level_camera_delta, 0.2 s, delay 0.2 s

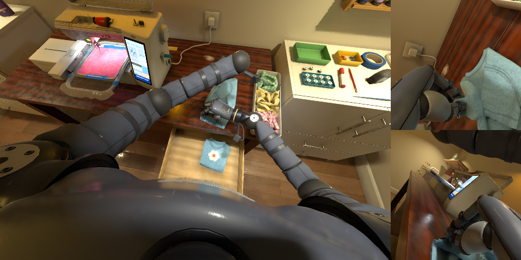R 41 551 345, -62 72 31, -65 -69 32, 0, tips 11 40 124, 21 50 126, 1 51 126, -13 47 122, -28 49 109. L 129 503 527, -36 92 16, -35 3 -94, 0, tips 16 -40 125, 22 -55 127, 2 -48 126, -13 -47 122, -27 -49 109. Base. Camera 802, 0 91 42, 100 0 0

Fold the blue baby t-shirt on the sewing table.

R513511495500500501501t509537480i498478489m504487493r500501500 L532528488500511512500t504461478i497524488m503510493r500499500l500500500 B500500500
